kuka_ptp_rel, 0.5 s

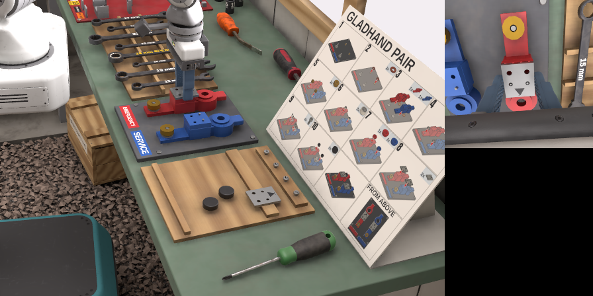R joints 33 21 126 0 33 -41, 406 -223 60, 1 0 -100, -14 99 0, 41. Torso joints 500. Base. Camera 193 -1447 775, 20 80 -57, 98 -20 5

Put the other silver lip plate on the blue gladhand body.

PTP_REL {A1 0.00, A2 -0.46, A3 -0.04, A4 -0.01, A5 0.47, A6 0.01}
GRIP(56.0)
